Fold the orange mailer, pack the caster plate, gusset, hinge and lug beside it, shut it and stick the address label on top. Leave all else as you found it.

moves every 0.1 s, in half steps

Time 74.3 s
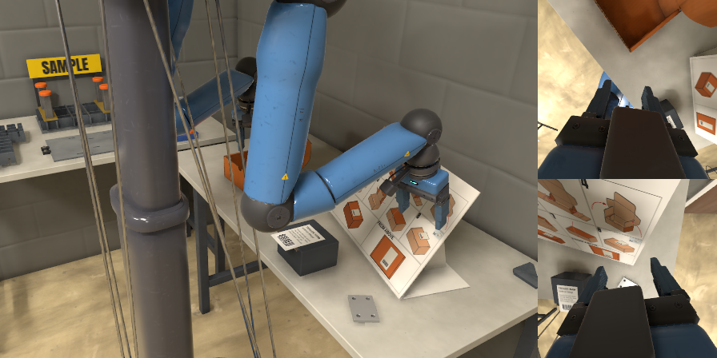C527 R588630468524595522568500426079e502601429 L493631556504599515597500474056e427595503

B504452500
B503456501
B503460501
B503464500
B502469500
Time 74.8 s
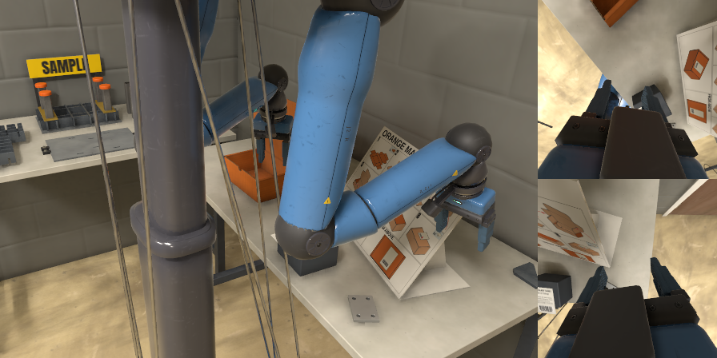C527 R602630450524595522568500426079e517601410 L507631538504599515597500474056e442595484

B502475500
B502480500
B501486500
B500492500
hold
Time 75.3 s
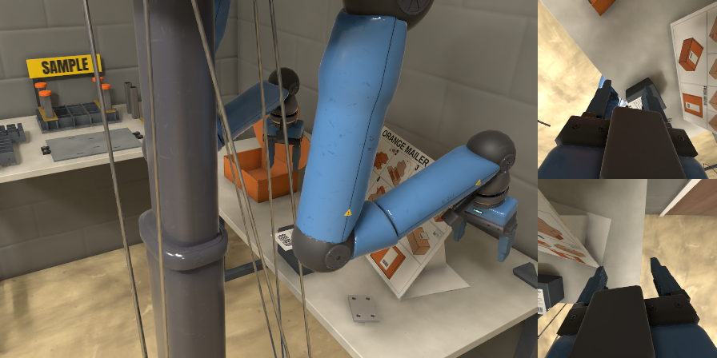C527 R607630443524595522568500426079e523601403 L512631531504599515597500474056e448595476

hold
hold
hold
hold
hold
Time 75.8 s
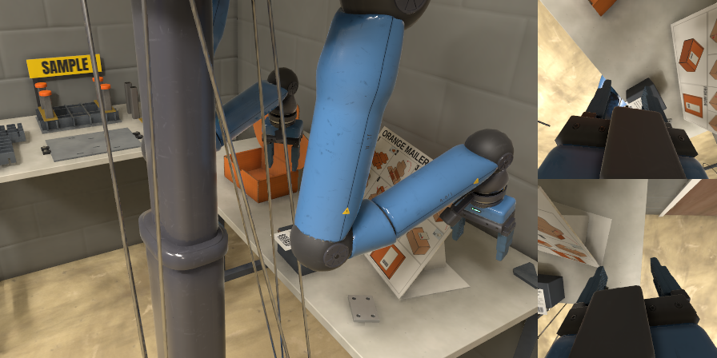C527 R606630444524595522568500426079e523601403 L512631532504599515597500474056e448595476

R500504500 L500504500
R500514500e500516500 L500516500e500516500
R498530501e500534500 L498530501e500534500
R498542501e500542500 L498542501e500542500
R500550500e497540499 L500550500e497540499
